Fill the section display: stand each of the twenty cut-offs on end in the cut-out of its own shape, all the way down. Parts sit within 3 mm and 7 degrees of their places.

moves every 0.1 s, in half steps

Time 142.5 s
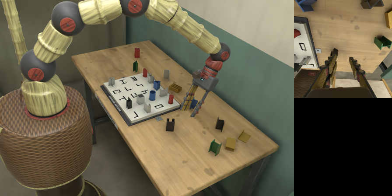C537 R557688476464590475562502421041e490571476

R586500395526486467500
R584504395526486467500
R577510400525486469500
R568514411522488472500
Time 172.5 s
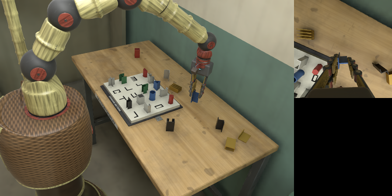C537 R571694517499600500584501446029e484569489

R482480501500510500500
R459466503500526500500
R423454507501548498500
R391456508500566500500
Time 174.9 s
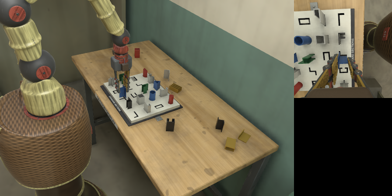C537 R478696524500600501413501451029e430540486

hold
hold
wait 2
R500496497
hold
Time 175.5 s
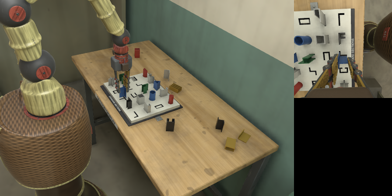C537 R478696524500600501413501451029e431540486

hold
R500502497
R500506497
R500510497
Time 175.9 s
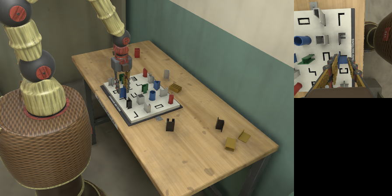C537 R478697524500600500413500451029e431541486

R500512497
R500516497
R498518496
R497520498
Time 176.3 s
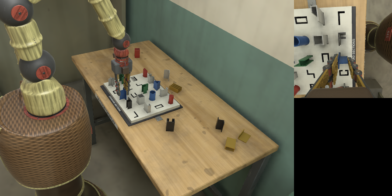C537 R478701524500600500413500451029e433542488

R498518499
R500510497
R500502497
hold
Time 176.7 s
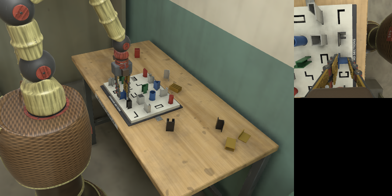C537 R478703524500600500413500451029e435544489

hold
R500498497501500498510
hold
hold
hold
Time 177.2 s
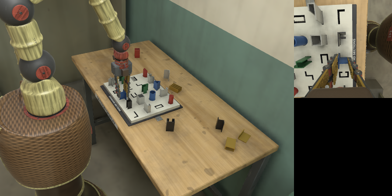C537 R478703524500600501413501451029e435544489

hold
hold
hold
hold
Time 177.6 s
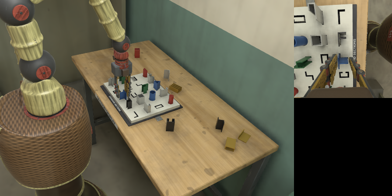C537 R478703524501600501413501451039e435544489

R497484498
R497462498
R516438492
R544426484500498500500
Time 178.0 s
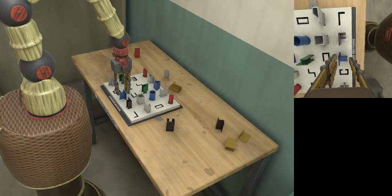C537 R479697524501600501413501451039e431541486

R581432475499496502500
R607448465499494502500
R622466459499492502500
R626476457500492500500
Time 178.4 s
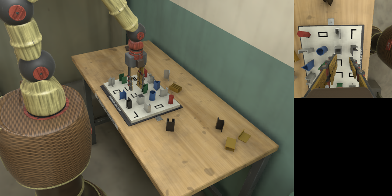C537 R498686518500600501415501448039e436539482

R626484455498492499495
R624488451498492499500
R624492451498492499500
R625492449500492497500
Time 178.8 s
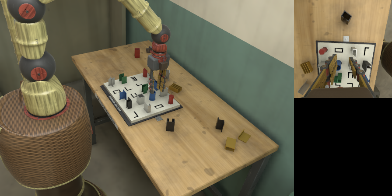C537 R523684510499600501418500443039e450543481

R625496449498492496500
R625496449498492496500
R625500449498492499500
R625500449498492499500
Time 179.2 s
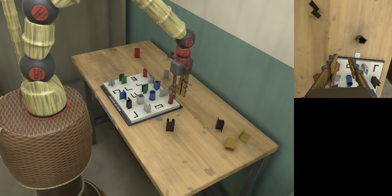C537 R548684500499600501421500439034e466551479

R624504448498490499500
R624506448500490497500
R622510449500492497500
R622516449500492497500
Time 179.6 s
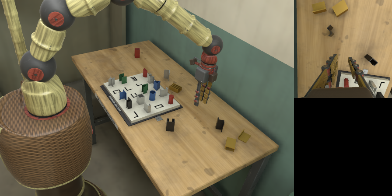C537 R573685490499600501425500434034e483563475

R611522453500492497500
R598526461500494497500
R572526471500496497500
R541530484498496496500
